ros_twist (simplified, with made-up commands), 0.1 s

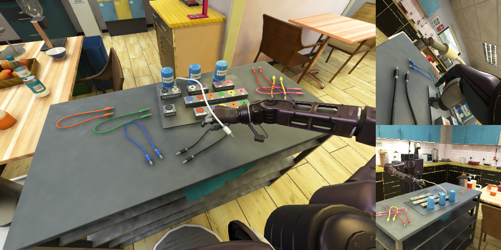R 417 -211 93, 36 41 -84, 26 82 51, 16, tips 13 19 104, 13 60 105, 5 37 62, -8 34 55, -18 33 50. Base. Head -20 50. Camera 123 -29 506, 61 -22 -76, -34 -94 0

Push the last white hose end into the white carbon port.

twist: {linear: {x: -0.016, y: 0.006, z: 0.006}, angular: {x: 0.03, y: 0.08, z: 0.08}}
gripper: {position: 0.016}
thumb: {thumb_x: 0.000, thumb_y: 0.000, thumb_z: 0.000}
index: {index_x: 0.000, index_y: 0.000, index_z: 0.000}
middle: {middle_x: 0.000, middle_y: 0.000, middle_z: 0.000}
ring: {ring_x: 0.000, ring_y: 0.000, ring_z: 0.000}
little: {little_x: 0.000, little_y: 0.000, little_z: 0.000}
cmd_vel: {linear: {x: 0.000, y: 0.000}, angular: {z: 0.00}}
head: {pan: 0.00, tilt: 0.00}
